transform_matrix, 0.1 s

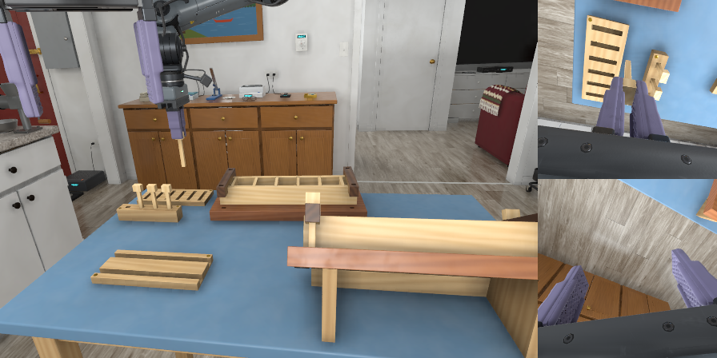R 317 47 1227, 0 0 -100, 0 100 0, 94. L -208 224 1057, -1 0 -100, 83 -56 0, 13. Base. Camera 680 42 1263, -83 41 -37, 46 89 -5
right matrix: -1.000 -0.001 0.001 0.317 -0.001 1.000 0.000 0.047 -0.001 0.000 -1.000 1.227; gripper: 0.094
left matrix: 0.563 0.826 -0.006 -0.208 0.826 -0.563 -0.003 0.224 -0.006 -0.003 -1.000 1.057; gripper: 0.013
base: 0.000 0.000 0.000

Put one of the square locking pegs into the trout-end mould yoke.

right matrix: -1.000 -0.001 0.000 0.317 -0.001 1.000 0.000 0.046 0.000 0.000 -1.000 1.227
left matrix: 0.553 0.833 -0.006 -0.197 0.833 -0.553 -0.004 0.287 -0.007 -0.003 -1.000 1.056; gripper: 0.000
